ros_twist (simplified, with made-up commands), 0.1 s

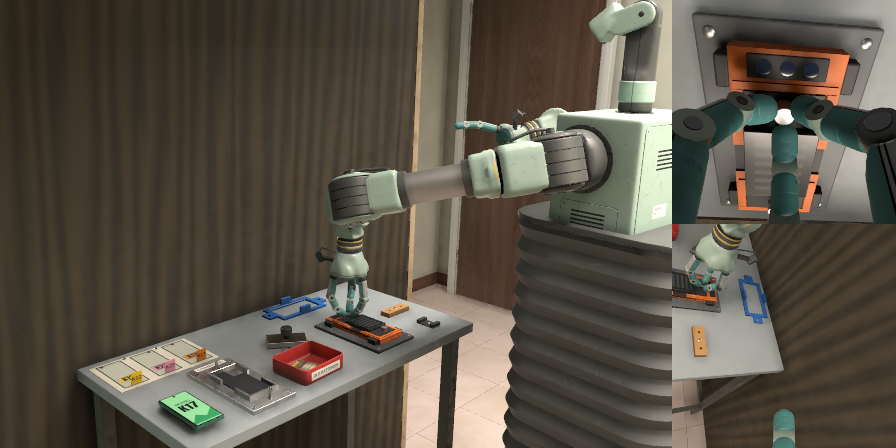R 470 -61 390, 41 85 -32, 91 -39 13, 142, tips 0 -82 147, 71 41 147, -71 41 147. L 523 288 44, 1 -1 -100, 66 -75 1, 11, tips 0 14 146, 12 -7 146, -12 -6 146. Camera -660 1285 648, 75 -61 -25, -63 -78 1

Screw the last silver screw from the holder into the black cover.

right_twist: {linear: {x: 0.000, y: 0.000, z: 0.000}, angular: {x: 0.00, y: 0.00, z: 0.00}}
right_gripper: {position: 0.142}
right_thumb: {thumb_x: 0.000, thumb_y: 0.000, thumb_z: 0.000}
right_index: {index_x: 0.000, index_y: 0.000, index_z: 0.000}
right_middle: {middle_x: 0.000, middle_y: 0.000, middle_z: 0.000}
left_twist: {linear: {x: 0.006, y: -0.005, z: 0.006}, angular: {x: 0.03, y: -0.03, z: 1.67}}
left_gripper: {position: 0.016}
left_thumb: {thumb_x: 0.000, thumb_y: 0.000, thumb_z: 0.000}
left_index: {index_x: 0.000, index_y: 0.000, index_z: 0.000}
left_middle: {middle_x: 0.000, middle_y: 0.000, middle_z: 0.000}
